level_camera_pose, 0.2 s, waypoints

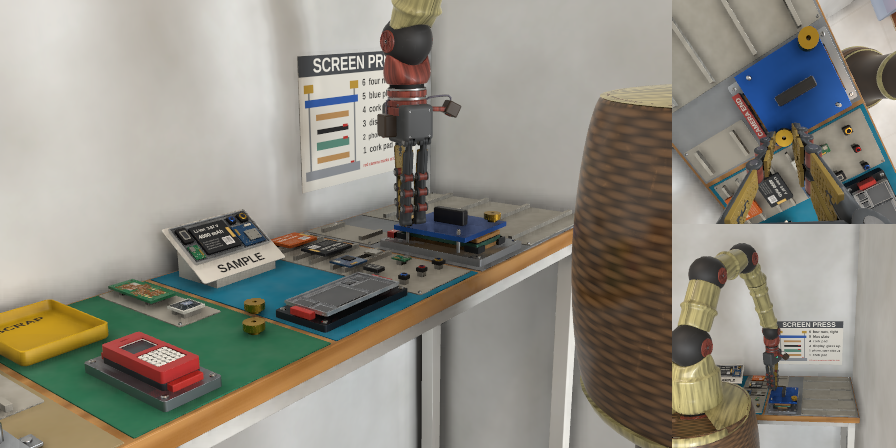R 113 300 1238, 0 100 0, 36 0 -93, 26. Base. Camera 366, -1 25 97, 100 2 0
R528575560500600500536500407026 B500500500

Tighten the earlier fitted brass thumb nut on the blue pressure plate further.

R528575559501600500507500400001
